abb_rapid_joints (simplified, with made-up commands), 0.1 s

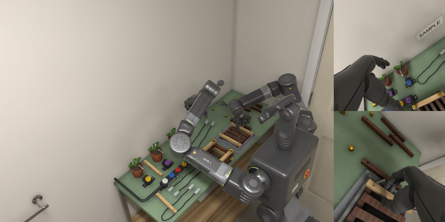R joints 101 52 -114 111 75 -98 147, 419 -313 41, -2 14 -99, 2 -99 -14, 19, tips 15 29 124, 24 63 125, 6 63 126, -9 41 58, -21 40 52. L joints 109 15 -73 92 71 -102 72, 485 -4 328, 0 0 -100, -100 0 0, 96, tips 15 12 123, 23 -106 124, 6 -106 125, -10 -40 66, -21 -39 60. Torso joints 312. Base. Camera -375 939 1391, 59 -51 -63, -71 -70 -10
T_ROB_R: MoveAbsJ [101.3,51.7,-114.1,110.7,75.0,-97.5,147.2], v10, fine, tool0;
T_ROB_R: g_MoveTo 18.9;
T_ROB_R: Set_thumb [15.3,29.0,124.2];
T_ROB_R: Set_index [24.1,63.1,125.1];
T_ROB_R: Set_middle [6.3,62.8,125.5];
T_ROB_R: Set_ring [-9.5,41.4,57.5];
T_ROB_R: Set_little [-21.3,40.2,51.8];
T_ROB_L: MoveAbsJ [108.7,14.9,-72.8,91.6,70.8,-101.8,71.8], v10, fine, tool0;
T_ROB_L: g_MoveTo 96.0;
T_ROB_L: Set_thumb [15.1,12.3,123.0];
T_ROB_L: Set_index [23.2,-105.5,124.3];
T_ROB_L: Set_middle [6.0,-106.1,125.3];
T_ROB_L: Set_ring [-9.7,-40.1,66.4];
T_ROB_L: Set_little [-21.1,-39.1,60.1];
Set_torso [312.2];
Set_base [0.0,0.0,0.0];

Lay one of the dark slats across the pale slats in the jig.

T_ROB_R: MoveAbsJ [101.4,51.7,-114.0,110.9,75.1,-97.7,147.3], v10, fine, tool0;
T_ROB_R: g_MoveTo 19.5;
T_ROB_R: Set_thumb [15.3,29.5,124.2];
T_ROB_R: Set_index [24.1,64.0,125.1];
T_ROB_R: Set_middle [6.3,63.8,125.5];
T_ROB_R: Set_ring [-9.5,40.4,62.4];
T_ROB_R: Set_little [-21.7,39.4,55.6];
T_ROB_L: Set_thumb [15.0,12.0,123.1];
T_ROB_L: Set_index [23.1,-105.6,124.3];
T_ROB_L: Set_middle [6.0,-106.2,125.3];
T_ROB_L: Set_ring [-9.8,-40.1,66.2];
T_ROB_L: Set_little [-20.9,-39.2,60.2];
